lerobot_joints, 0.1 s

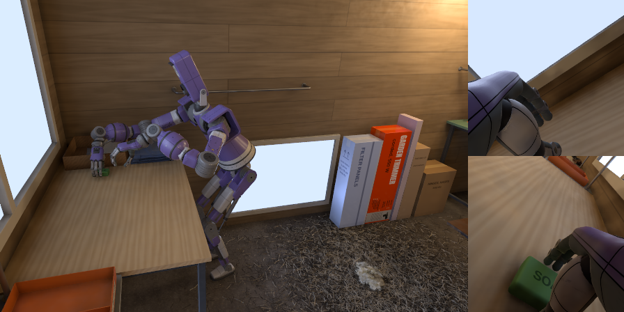R joints 92 21 -38 51 78 -78 -59, 658 -127 20, 2 7 -100, 32 94 7, 76, tips 15 1 124, 21 92 126, 4 92 125, -13 93 122. L joints 92 56 -48 120 41 -72 48, 590 190 193, 37 -5 -93, -92 13 -37, 31, tips 15 -24 124, 21 -70 125, 4 -70 125, -13 -70 121. Torso joints 368. Base. Camera 770 1626 837, -44 -80 -40, -88 47 2
{"right_j1.pos": 92.2, "right_j2.pos": 20.9, "right_j3.pos": -37.7, "right_j4.pos": 50.7, "right_j5.pos": 77.9, "right_j6.pos": -78.1, "right_j7.pos": -59.0, "right_grip.pos": 79, "right_thumb_x.pos": 14.9, "right_thumb_y.pos": 1.3, "right_thumb_z.pos": 124.4, "right_index_x.pos": 21.0, "right_index_y.pos": 92.1, "right_index_z.pos": 125.6, "right_middle_x.pos": 3.8, "right_middle_y.pos": 91.9, "right_middle_z.pos": 125.0, "right_ring_x.pos": -12.5, "right_ring_y.pos": 92.9, "right_ring_z.pos": 121.7, "left_j1.pos": 92.4, "left_j2.pos": 55.8, "left_j3.pos": -48.2, "left_j4.pos": 120.2, "left_j5.pos": 41.4, "left_j6.pos": -71.7, "left_j7.pos": 47.7, "left_grip.pos": 33, "left_thumb_x.pos": 14.9, "left_thumb_y.pos": -23.7, "left_thumb_z.pos": 124.4, "left_index_x.pos": 20.8, "left_index_y.pos": -70.0, "left_index_z.pos": 125.1, "left_middle_x.pos": 4.3, "left_middle_y.pos": -70.0, "left_middle_z.pos": 125.2, "left_ring_x.pos": -12.9, "left_ring_y.pos": -70.2, "left_ring_z.pos": 121.3, "t1.pos": 368.2, "forward.pos": 0.0, "left.pos": 0.0, "turn_left.pos": 0.0}

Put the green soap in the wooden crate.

{"right_j1.pos": 92.2, "right_j2.pos": 20.9, "right_j3.pos": -37.7, "right_j4.pos": 50.7, "right_j5.pos": 77.9, "right_j6.pos": -78.1, "right_j7.pos": -59.0, "right_grip.pos": 61, "right_thumb_x.pos": 14.9, "right_thumb_y.pos": 12.3, "right_thumb_z.pos": 124.4, "right_index_x.pos": 21.0, "right_index_y.pos": 82.1, "right_index_z.pos": 125.6, "right_middle_x.pos": 3.8, "right_middle_y.pos": 80.9, "right_middle_z.pos": 125.0, "right_ring_x.pos": -12.5, "right_ring_y.pos": 81.9, "right_ring_z.pos": 121.7, "left_j1.pos": 92.4, "left_j2.pos": 55.8, "left_j3.pos": -48.2, "left_j4.pos": 120.2, "left_j5.pos": 41.4, "left_j6.pos": -71.7, "left_j7.pos": 47.7, "left_grip.pos": 33, "left_thumb_x.pos": 14.9, "left_thumb_y.pos": -23.3, "left_thumb_z.pos": 124.5, "left_index_x.pos": 20.9, "left_index_y.pos": -70.2, "left_index_z.pos": 125.1, "left_middle_x.pos": 4.4, "left_middle_y.pos": -70.7, "left_middle_z.pos": 125.0, "left_ring_x.pos": -12.9, "left_ring_y.pos": -70.2, "left_ring_z.pos": 121.3, "t1.pos": 368.2, "forward.pos": 0.0, "left.pos": 0.2, "turn_left.pos": 0.0}
